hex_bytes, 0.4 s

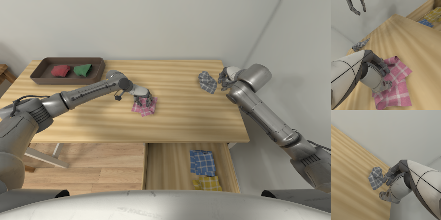R 287 517 499, 0 98 18, 0 -18 98, 28, tips 15 29 134, 25 73 135, 7 73 136, -11 73 132. L -128 675 494, 0 100 0, -99 0 -12, 22, tips 15 -32 134, 25 -70 135, 6 -69 135, -11 -70 131. Base. Head 0 56. Camera 1520, 0 83 56, 100 0 0

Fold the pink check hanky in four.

800800800800800800BC080080080080080080080080080080080080080A7FB81A800800800C92800800800800800800800800800800800800800800800800800
